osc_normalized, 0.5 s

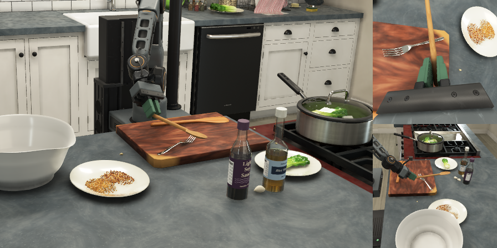R 449 -188 1044, 80 -8 -60, 12 -95 29, 11. Camera 2032 -1020 1638, -81 49 -33, 50 86 5

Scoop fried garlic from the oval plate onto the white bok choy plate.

[0.222, -0.005, 0.020, 0.081, 0.053, -0.560, 1.00]
